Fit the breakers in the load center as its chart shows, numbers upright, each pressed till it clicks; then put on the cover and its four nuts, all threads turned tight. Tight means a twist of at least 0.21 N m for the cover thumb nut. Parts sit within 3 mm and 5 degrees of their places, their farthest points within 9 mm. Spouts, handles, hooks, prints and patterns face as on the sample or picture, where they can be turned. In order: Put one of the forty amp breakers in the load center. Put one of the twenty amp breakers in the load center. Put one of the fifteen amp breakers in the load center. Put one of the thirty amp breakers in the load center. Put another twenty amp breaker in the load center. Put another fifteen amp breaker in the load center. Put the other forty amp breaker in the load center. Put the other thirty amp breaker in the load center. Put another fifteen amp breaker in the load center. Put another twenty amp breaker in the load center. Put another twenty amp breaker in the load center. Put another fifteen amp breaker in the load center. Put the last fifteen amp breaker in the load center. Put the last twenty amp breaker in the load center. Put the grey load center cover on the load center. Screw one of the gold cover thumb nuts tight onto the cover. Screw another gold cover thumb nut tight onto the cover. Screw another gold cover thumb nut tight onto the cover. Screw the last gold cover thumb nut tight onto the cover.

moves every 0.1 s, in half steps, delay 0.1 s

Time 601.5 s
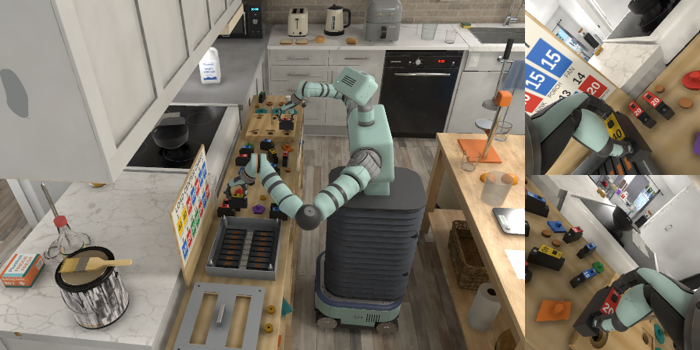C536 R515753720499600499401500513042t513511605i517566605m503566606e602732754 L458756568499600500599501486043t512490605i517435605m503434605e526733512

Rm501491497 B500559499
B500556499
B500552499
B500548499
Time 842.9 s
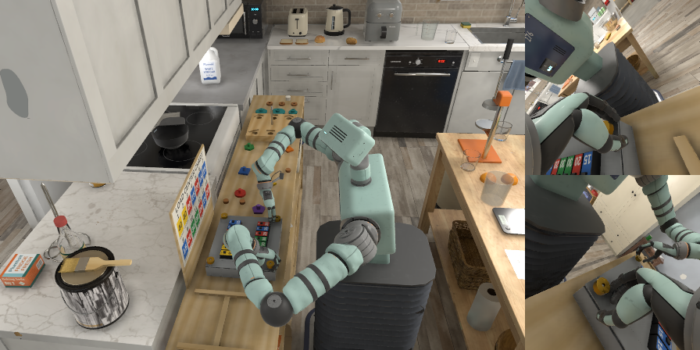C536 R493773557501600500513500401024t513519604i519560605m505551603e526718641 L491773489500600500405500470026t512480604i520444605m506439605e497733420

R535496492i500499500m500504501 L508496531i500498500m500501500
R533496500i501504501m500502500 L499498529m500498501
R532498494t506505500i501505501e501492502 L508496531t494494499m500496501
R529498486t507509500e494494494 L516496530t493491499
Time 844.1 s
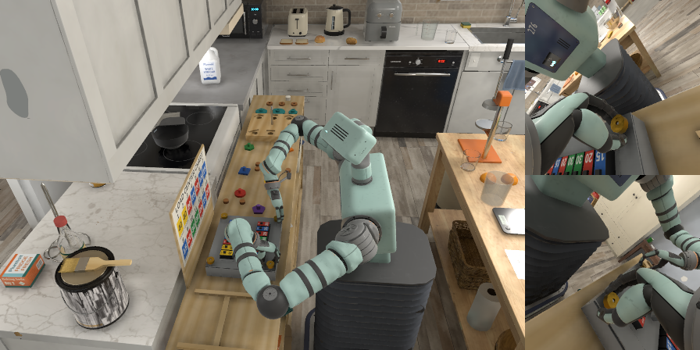C536 R499773558501600500514500401030t513521604i521562606m507567606e528716643 L490773495500600500405500469029t512480604i519437606m505439605e494733424

R470498516i497491499m499493499 L489500471i500501500m501506499
R498500485i497487499m500499500 L518498505m501508499
R524500452i498487498m501502500 L550496535m500509499
R535498462i499492498 L536496539e488518522
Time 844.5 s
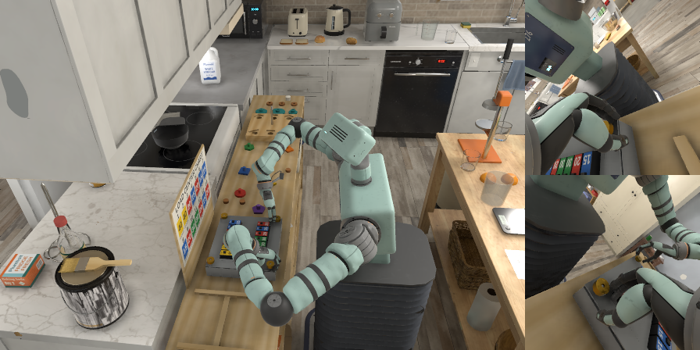C536 R493773557501600500513500401026t513520605i520562606m505555604e526717641 L491773489500600500405500470028t513481605i520441605m506439606e497732420

R534496490i501500500 L508496531m499501500e484516527
R532496499i501503501 L499496529m500498500
R532496494t506504500i501504501 L505496530t493495499m500497500
R529496486t508509499 L516496530t492491498
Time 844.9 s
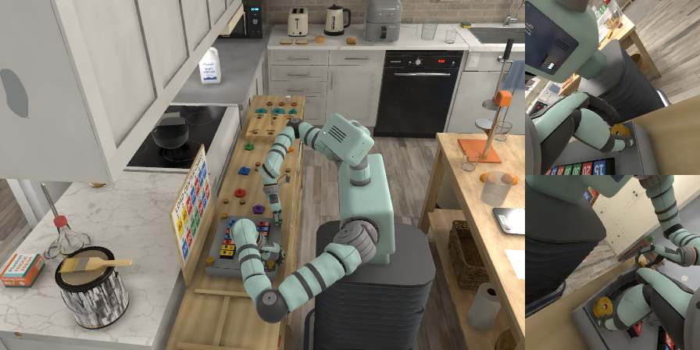C536 R499773553500600501513500401033t507512605i520557605m506559605e525717641 L494773496500600500405500469033t519488605i520441605m505443605e494735424

R528496487t509513499 L517496523t493487498
R517496523t506516498 L479496504t497486498
R503498557t502513498 L441498485t500492499
R484498538t499502500e524490516 L461498475t502500500
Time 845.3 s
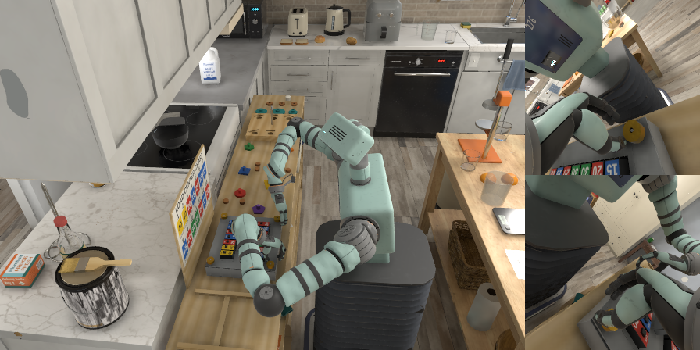C536 R504773553500600500514500401029t515517605i520559605m506559605e527717643 L495773501500600500405500470028t510481604i520441605m505441605e492735428

R469498503t497497501 L500498469t503504501
R457498492t497495501 L512500459
R453500497m498491499 L506500454i501504499
R457500511m498489498 L492500458i501505499
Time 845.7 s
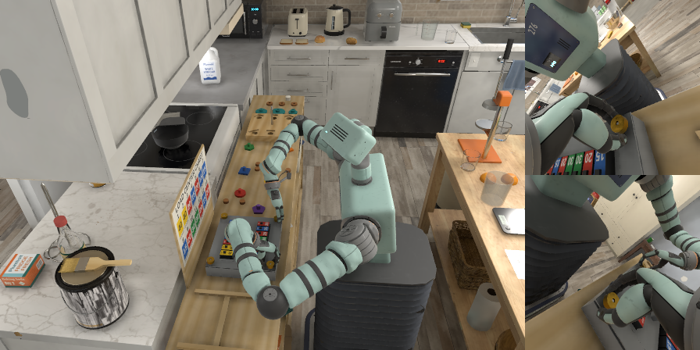C536 R499772558501600500514499401031t514521604i521563606m507567606e528716643 L490773495500600500405500469029t512479604i520438606m505438606e494734424

R470500516i498491499 L489498471i500501500m500506499
R498500485i498487499m500499500 L519498504m500508498
R524498452i499487498m500502500 L550498535m499509498
R535496462i499492498m500504501 L536496539
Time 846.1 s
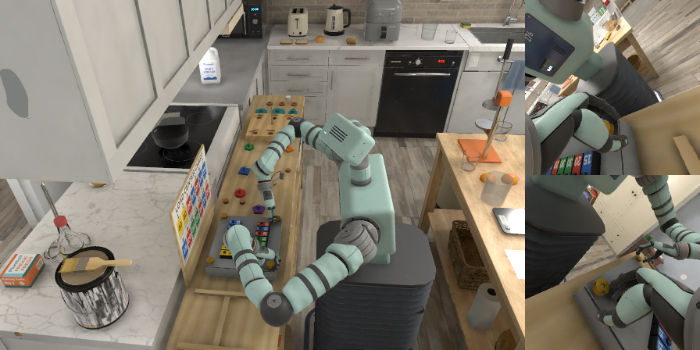C536 R493773557501600500513500401026t513520604i520561606m505555604e525717641 L491773489500600500405500470028t512480604i520441605m506439605e497733420

R536496489i501500500 L508496531m500501500
R532498499i500504501 L499496529m500498501
R532498494t506505500 L505496530t493494499
R530496488t508509500 L515496528t492491499
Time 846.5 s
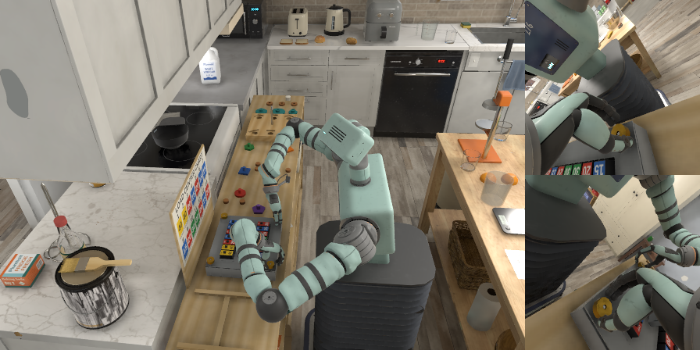C536 R499773553500600501514501401033t507512604i520557605m505559605e525717641 L494773496500600500405500469034t518488605i520441605m505443605e494734424

R528496487t509513499i500501500 L517496523t494487498m500499500
R516496521t506516499 L479496504t498487498
R502496556t503513498 L441498485t501493499
R484498538t499502500 L461498475t502501501
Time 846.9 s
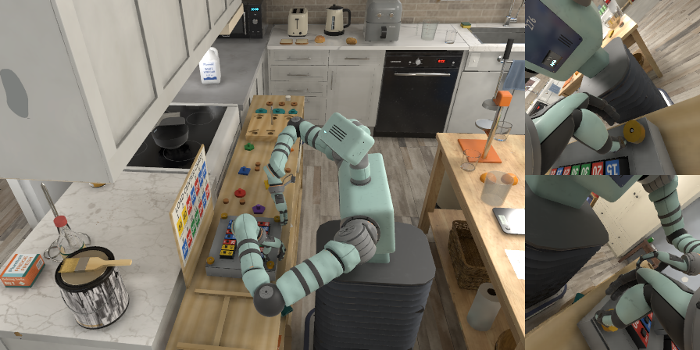C536 R504773554500600500513500401026t515520604i520559605m505559605e527716642 L493773501500600500405500470025t510479604i520441605m505441605e492735428

R470500505t497497500 L500498469t503504501
R458500493t497495500 L512500459
R451500498t498496500m498492498 L506500454i501504499
R455500512m498490498 L492500458i501505499
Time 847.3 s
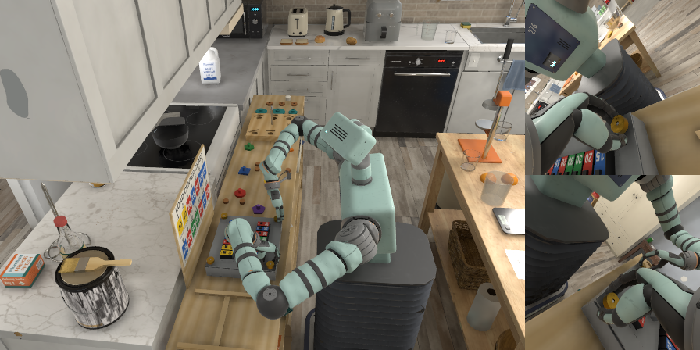C536 R500773558501600500514499401031t514521604i521563606m506567606e528717643 L490773495500600500405500469029t512480604i520438606m505439606e494733424

R468498517i498491499m499492498 L488500470i500501500m501507499
R495498484i497485499m500499500e484494489 L518498503m500508498
R523500450i498485499m501502501 L550496535m500508498
R535498462i499491499 L537496540m500504499
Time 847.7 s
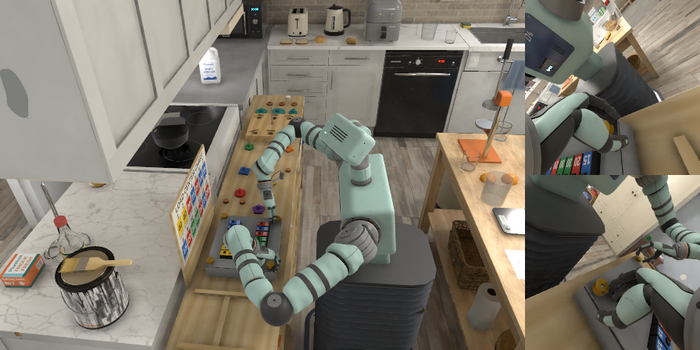C536 R493773557501600500513500401027t513519604i520562606m505555604e525717641 L491773489500600500405500470027t513481604i520441605m506440605e497732419

R534496490i501500500 L506496529m500500501
R523496502i501504500 L497496518t496497500m500498501
Rt506503501 Lt492496500
Rt509504501 Lt490496500
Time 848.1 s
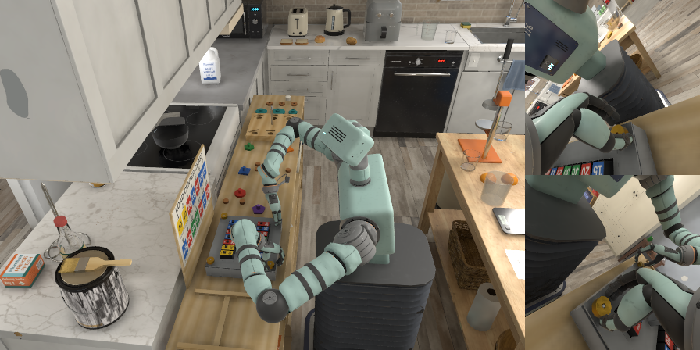C536 R498773553500600500514500401029t505516604i520557605m506559605e524716640 L494773495500600500405500469029t521483605i520441605m506442605e494734423

Rt511506501 Lt488496499
R508496505t513503500i500504500m500503500 L502496506t486498499i500497500m500497500
R510496512t514503500 L493496507t485499498m500496500
R512496519t515503500m500503500 L485496507t484499498i500497500
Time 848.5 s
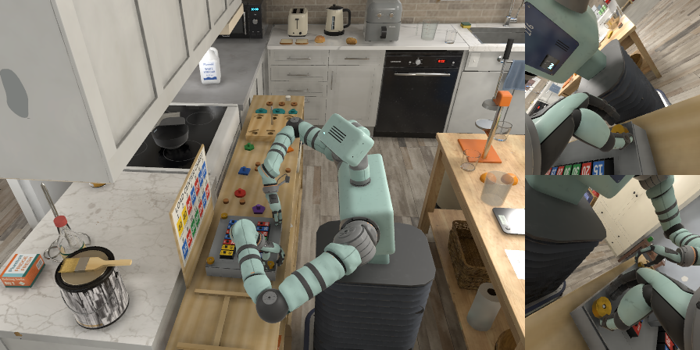C536 R499773553500600500514500401031t505516604i520560605m506560605e524716641 L494773495500600500405500469030t520483605i520440605m506441605e494734423

R508496516t512504499 L492496505t488498498
R503498505t501501500 Lt498499500
Rt495498500 Lt506501501
R501498497500496500500t493497500 L500498496500496500500t508502501
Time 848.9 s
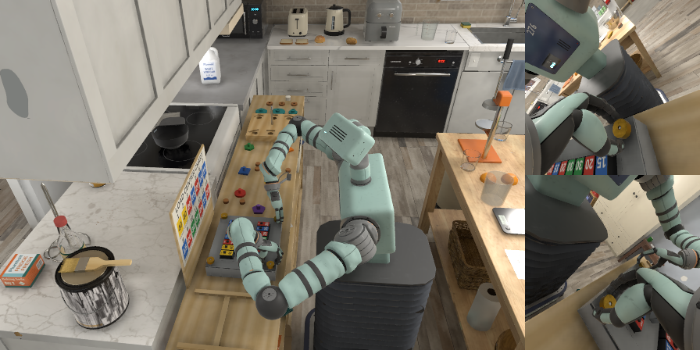C536 R500773556500600500514500401031t520519604i520563605m506563605e527716642 L492773496500600500405500470032t504482603i520437605m506437605e494733424

R500498500500480500500 L501498497500480500500e511512488
R501498502500460500500t497499500 L502498499500460500500
R503498501500440500500 L502498499500440500500
R502498499501428502500 L500498500500428500500
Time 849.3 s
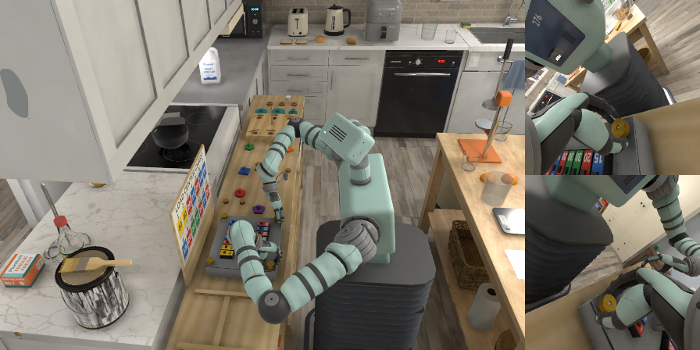C536 R500773556500600500524500403034t514516604i520563605m506563605e525717641 L491773496500600500409500459034t512484604i520437605m506437606e496735421

R500498500501422502500 L499498498501422502500
R500498500502424499500 L501498497501424502500
R500496500502436499500 L502498499502436499500
R501496502500450500500 L502496499502450499500
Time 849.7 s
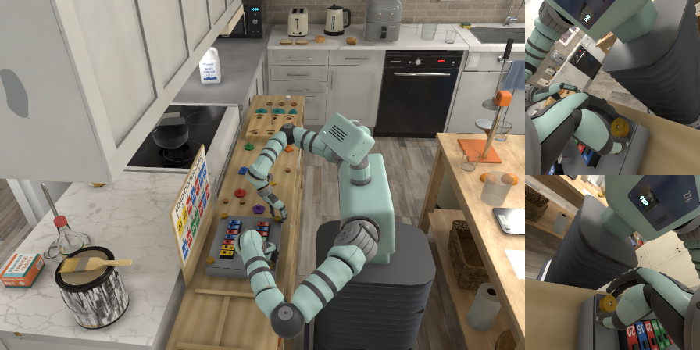C536 R500773556500600500572500431034t513516604i520563605m506563605e515720632 L491773496500600500444499417034t512484604i520437605m506437605e505735411

R501498502500472500500 L503496501501472502500
R503498501 L503498501
hold
hold
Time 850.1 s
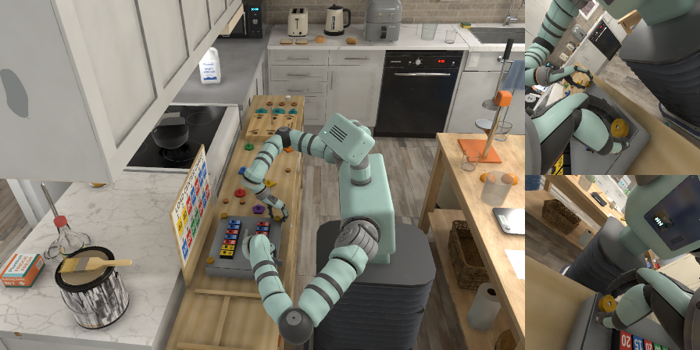C536 R499773556500600500590500456034t513516604i520563605m506563605e511720627 L491773495499600500472500404034t512484604i520437605m506437606e509734407

Rt500503500i500498500m500497500 Lt500498500i500503500m500503500
R503498501t500505500i500496500m500495500 Lt500495500i500505500m500506500
Rm500495500 Li500505500
Rt500504500i500496500m500495500 Lt500496500i500505500m500506500
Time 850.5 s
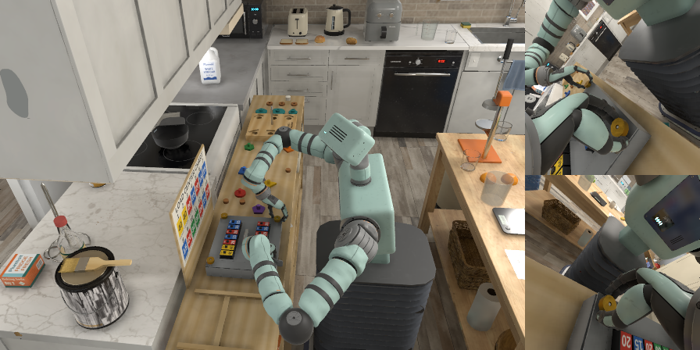C536 R500773556500600500590500456028t513519604i520560605m506559605e511720627 L491773495499600500472500404028t512481604i520441605m506441606e509734407

Rt500504500i500496500m500495500 Lt500496500i500505500m500506500
Rt500501500i500496500m500499499 Lt500501500i500501500m500506500
Rt500499500i500496500m500500499 Lt501495499i499504499m500503499
Ri500496500 Lt502482495i499509497m499508496
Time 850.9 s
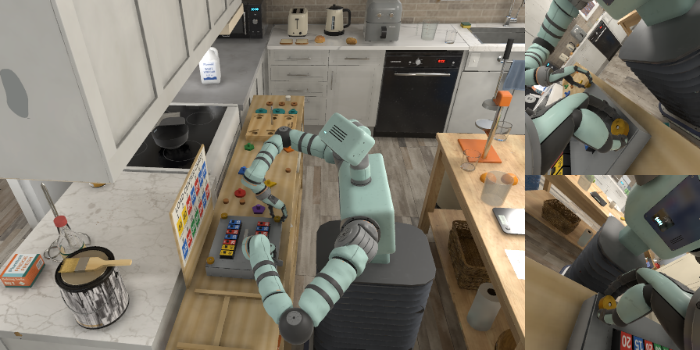C536 R500773556500600500590500456023t513521605i520556605m506558606e511720627 L491773496499600500472500404023t512480604i520443606m506446606e509734407

Ri500496500 Lt503470489i498515495m499513493
Rt500505499i500499499m500498499 Lt503472489
Rt501513497i499495498m499494498 Lt503472489i498516495m499514494
Rt501518495i498493497m499492497 L503498501t503472489
Rt502519494i498491497m499490497 Lt503471488m499514493
Rt502521493i498490497m500489496 Lt504469487i497517494m500514493
Lt504468486
R502498499t502524491i499489496m500488495 Li497518493
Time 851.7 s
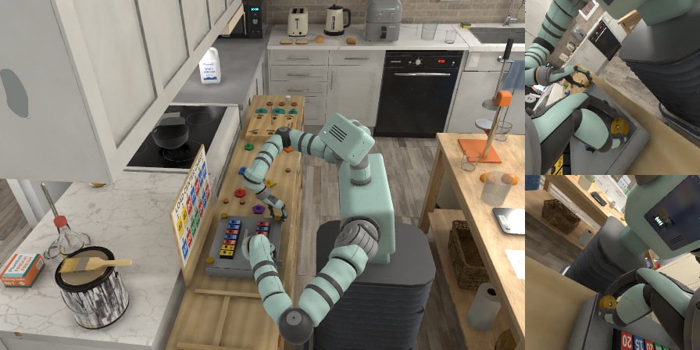C536 R500773557500600500590500456019t513523604i520553605m505557605e511720627 L491773496499600500472500404019t512477604i520445605m505447605e509734407

Rt502523492
Rt502522492
R503498501500504500500t502521493i498491497m499489496 L504498500499504498500
R503498501500520500500 L504498500499520498500
R502498499501540502500e519496523 L506498501500542500500
R503498498501560502500t503524491i498489497m499487495 L506498501500560500500
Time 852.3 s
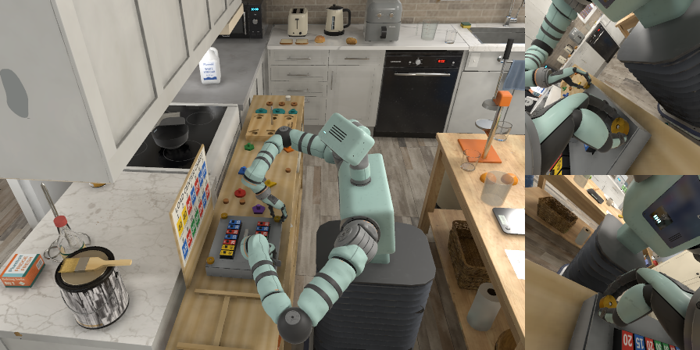C536 R499773557500600500586500450018t512523604i520553604m505557605e512720629 L491773496500600500466500406019t513477604i521445605m505447605e508734408

R503498498500574500500t504527489i498488496m499485494 L506498501500574500500
R503498498498580501500t506530487i497487495m499484493 L506498501500580500500
R501498497498578501500 L506498501500580500500
R500496496500566500500m499483493 L506498498500568500500t499468485m500512494
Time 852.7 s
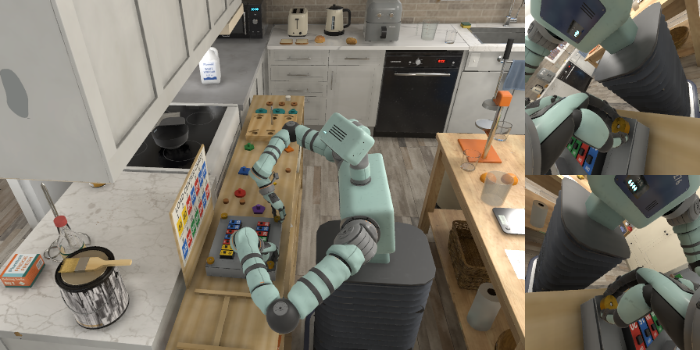C536 R500773557500600501550500414018t509524604i520551604m506558605e521719638 L491773496500600500424500435019t516478604i520445605m505449605e500735417

R497496495500552500500t510529487i498488495 L505498497500552500500
R497496495498532501500 L504498495500530500500
Rt513529487m498481492 L504498495500512500500t494467486m500509496
hold
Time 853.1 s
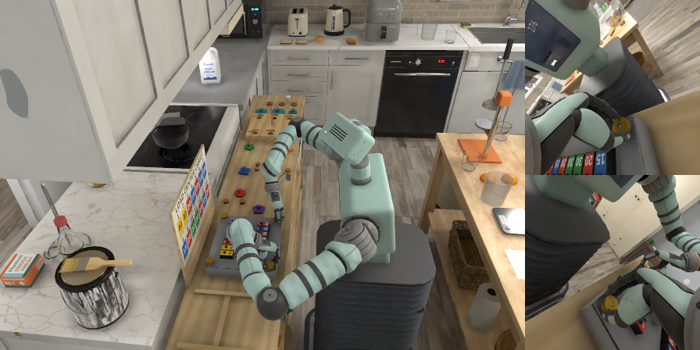C536 R501773556501600500515500401017t506525603i520551604m507559605e527717642 L491773497500600500405500468018t520478604i520445605m505450604e494734424

Rt515529487 Lt492468486
Rt512523491i498492497m498485494 Lt497475491i499514495m500507496
Rt504508498i499497499m499495498 L503496493t497491498i500505499m500502499
Rt499500500i500501500m500501500 Lt500501500i500499500m500499500
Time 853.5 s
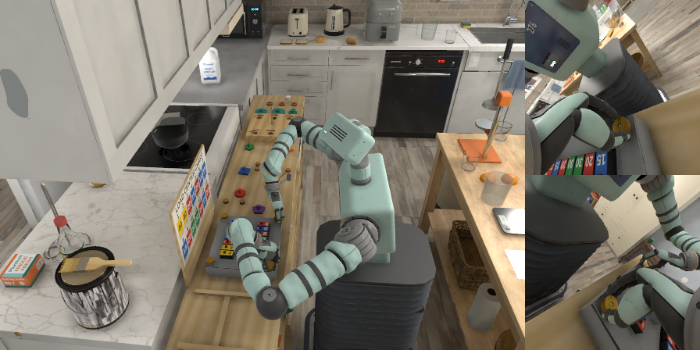C536 R501773556500600499515499401018t506524603i520551604m507559605e527717642 L491773497500600501405500469019t520479604i520444605m505450605e494734425

R496494498t499499500i500501500m500501500 Lt499501500m500498500
Rt500499500i500502500m500502500 L504496495t499502500i500499500m500498500
Rt501498500i499502500m500502500 Lt499502500i500498500m500497500
R498496497501498502500t502493500i499506500m500505500e494494494 L502498496500498500500t498504500i500495500m500492500
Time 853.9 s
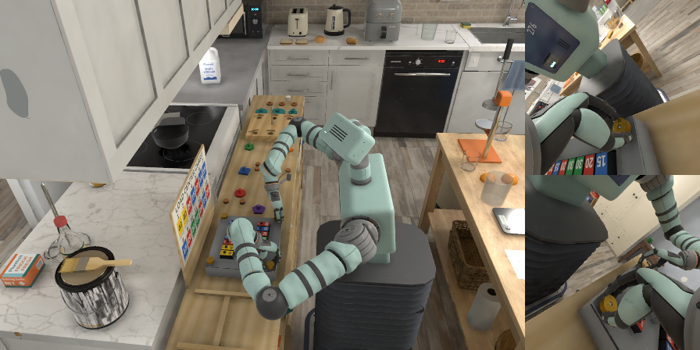C536 R500773556500600499514499401022t505522604i521553605m507561605e527717642 L492773496500600500405500469023t520481605i520442606m505448605e494734425

R499498498501478502500t505493501i499508501m499504500 L501498497500476500500t495505500i500494500m500489500
R500500500502452499500t505495501i499508500m499501500 L501500497500452500500t495502500i500497500
R501498502502430499500t505499501i500505501m499498500 L501500497500432500500t495500500m500496500e535516454
R503496501500418500500i500501500 L499496498500418500500
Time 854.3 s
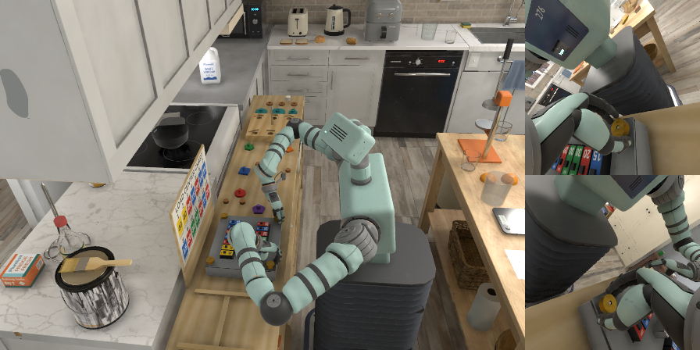C536 R500773556500600500539500408035t510515604i520562605m506565605e524717640 L491773496500600500416500446035t516485605i520437606m505437605e497734421

R502496499500424500500 L501496497500424500500t498499500
R502496499500440500500 L502496496500442500500
R503498501500468500500t501500500 L502498499501468502500
hold
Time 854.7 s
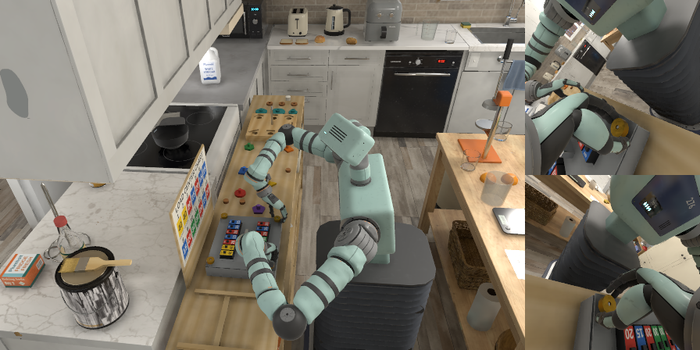C536 R500773556500600500579500438034t512516605i520562605m506563605e515720632 L491773495500600500453500412034t513484605i520437606m505437605e505735410

hold
hold
hold
Rt500506500i500495500m499494500 Lt500495500i500506500m500504500
hold
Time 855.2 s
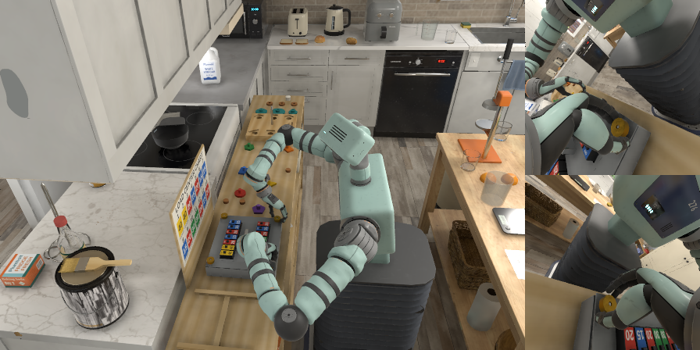C536 R500773556500600500579500439034t513516605i520562605m506563605e514720631 L491773496500600500454500411034t513484605i520437606m505437605e506735410

Rt500506500i500495500m500494500 L503498501t500495500i500506500m500504500
Rt500505500i500495500m500494500 Lt500498500i500507500m500504500
Rt500500499i500495500m500499499 Lt500501500i500502500m500504501
Ri500495500m500500499 Li500501499m500504500
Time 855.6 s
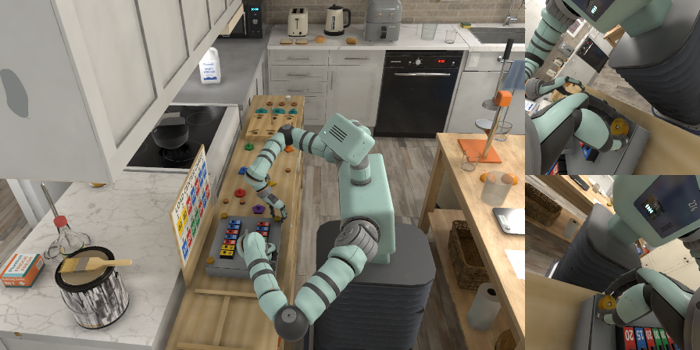C536 R500773556500600500579500439024t513521605i520556605m505558606e514720631 L491773496500600500454500411026t513481605i520443606m505442605e506735410

Rt500508498i499498499m500495498 Lm500505500
Rt502521494i499493497m500489496 Lm500506500
Rt502526491i498490496m499486495 Lt501487497i499508498m500505498
Rt502524492i498489497 Lt502475492i498514496m500511494
